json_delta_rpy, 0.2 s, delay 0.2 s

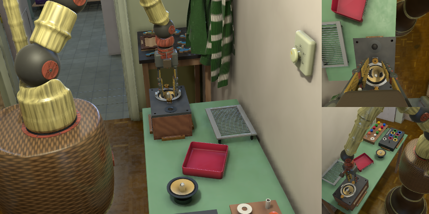R 485 347 183, 0 0 -100, -99 14 0, 42. Base. Camera 187 -1089 956, 15 85 -50, 97 -22 -7

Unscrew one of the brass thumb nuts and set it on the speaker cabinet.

{"arm": {"position": {"x": 0.3, "y": 0.7, "z": -9.4}, "rotation": {"roll": -0.1, "pitch": -0.1, "yaw": -4.9}, "grip": 0.26}}
